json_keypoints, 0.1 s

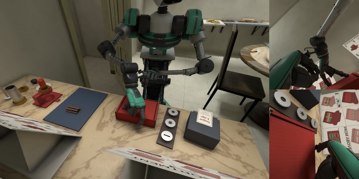R 658 -95 52, 19 -28 -94, 67 74 -9, 96, tips 3 -12 121, 24 103 125, 6 102 126, -10 40 66, -21 39 59. L 498 -59 116, 93 -17 -32, -31 5 -95, 0, tips 14 -43 123, 24 -51 125, 6 -51 125, -10 -42 60, -21 -40 55. Base. Camera 1052 -20 512, -78 -13 -61, -16 99 0
{"right": {"points": [635.3, -61.0, 165.3, 619.2, -137.8, 57.6, 696.7, -52.1, 47.4], "thumb": [2.9, -12.4, 121.1], "index": [23.9, 102.6, 125.4], "middle": [6.2, 102.3, 125.5], "ring": [-9.7, 39.7, 65.6], "little": [-21.4, 38.8, 59.3]}, "left": {"points": [385.5, -38.9, 154.4, 494.4, -58.5, 106.8, 500.7, -59.5, 125.7], "thumb": [14.5, -42.6, 123.3], "index": [23.7, -50.8, 124.8], "middle": [5.8, -50.8, 125.0], "ring": [-9.8, -41.8, 60.0], "little": [-21.0, -40.2, 54.7]}, "base": [0.0, 0.0, 0.000]}

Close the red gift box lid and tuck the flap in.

{"right": {"points": [632.9, -66.5, 152.4, 620.7, -134.9, 41.5, 691.2, -58.2, 35.5], "thumb": [32.9, -1.4, 125.1], "index": [24.0, 102.6, 125.5], "middle": [6.2, 102.5, 125.5], "ring": [-9.8, 40.0, 65.4], "little": [-21.1, 38.9, 59.5]}, "left": {"points": [386.8, -39.5, 153.7, 495.6, -59.1, 105.9, 501.9, -60.1, 124.9], "thumb": [14.0, -45.4, 122.4], "index": [23.1, -48.9, 124.1], "middle": [5.7, -48.9, 124.1], "ring": [-9.9, -41.9, 59.5], "little": [-21.2, -40.1, 54.1]}, "base": [-0.1, 0.0, 0.000]}
